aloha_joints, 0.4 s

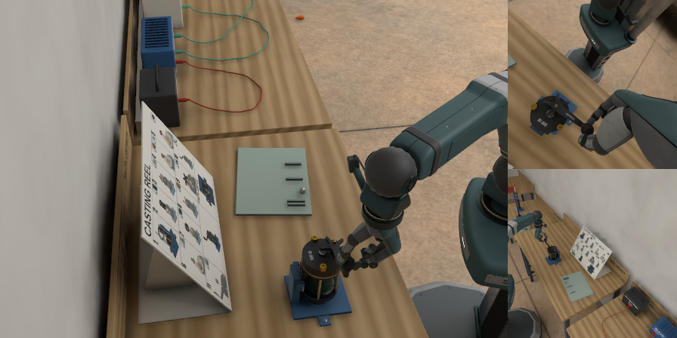R joints -51 24 72 86 -147, 422 399 201, 55 17 -82, -77 -27 -58, 11, tips 16 28 124, 16 64 125, 6 45 63. Torso joints 476. Base. Camera 457 1038 969, 17 -73 -66, -97 -22 0
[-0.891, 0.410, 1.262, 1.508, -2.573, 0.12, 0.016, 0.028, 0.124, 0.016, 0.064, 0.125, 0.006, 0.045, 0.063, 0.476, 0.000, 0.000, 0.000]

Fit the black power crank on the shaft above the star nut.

[-0.892, 0.400, 1.278, 1.502, -2.599, 0.00, 0.017, 0.038, 0.122, 0.017, 0.054, 0.122, 0.006, 0.045, 0.062, 0.476, 0.000, 0.000, 0.000]
